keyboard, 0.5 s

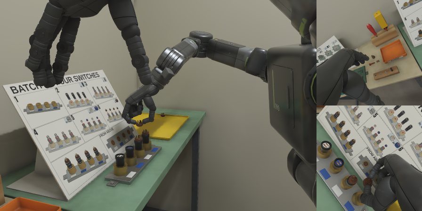R -65 239 780, 0 100 0, -100 0 -6, 9, tips 18 30 107, 18 62 109, 6 45 63, -10 42 56, -22 42 51. L -74 32 314, 0 100 0, 99 0 -13, 96, tips 15 12 123, 21 -106 124, 4 -106 125, -13 -107 122, -28 -104 102. Base. Camera 343, 0 22 98, 100 2 0

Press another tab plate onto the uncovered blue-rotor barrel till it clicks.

R> a21 f26 s68 q1 x9 L> s1
